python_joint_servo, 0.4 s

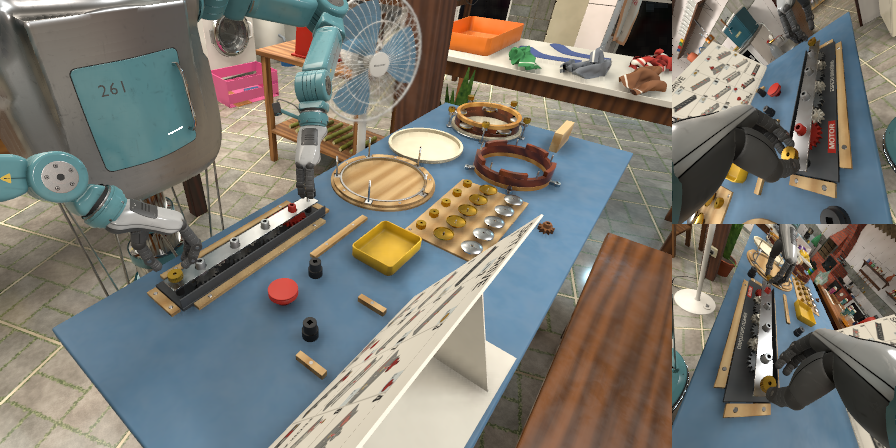R joints 84 55 -114 131 40 -37 37, 341 -123 85, 0 0 -100, 51 86 0, 30, tips 15 24 124, 24 69 125, 6 69 125. L joints 55 74 -85 130 48 -36 16, 343 218 69, 0 0 -100, -63 77 0, 18, tips 15 -31 124, 24 -63 126, 6 -64 125. Torso joints 356. Base. Camera 883 -347 560, -50 62 -60, 77 63 1
right.servo_j([1.474, 0.958, -1.994, 2.285, 0.697, -0.654, 0.644])
right.gripper.move(0.030)
right.move_thumb(0.015, 0.024, 0.124)
right.move_index(0.024, 0.069, 0.125)
right.move_middle(0.006, 0.069, 0.125)
left.servo_j([0.963, 1.286, -1.491, 2.264, 0.842, -0.627, 0.288])
left.gripper.move(0.018)
left.move_thumb(0.015, -0.031, 0.124)
left.move_index(0.024, -0.063, 0.126)
left.move_middle(0.006, -0.064, 0.125)
torso.move(0.356)
base.move(0.000, 0.000, 0.000)

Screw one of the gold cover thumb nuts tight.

right.servo_j([1.444, 0.950, -1.991, 2.268, 0.668, -0.647, 0.653])
right.move_thumb(0.015, 0.025, 0.124)
left.servo_j([0.943, 1.272, -1.495, 2.244, 0.815, -0.611, 0.295])
left.gripper.move(0.003)
left.move_thumb(0.016, -0.046, 0.119)
left.move_index(0.023, -0.055, 0.123)
left.move_middle(0.006, -0.055, 0.122)
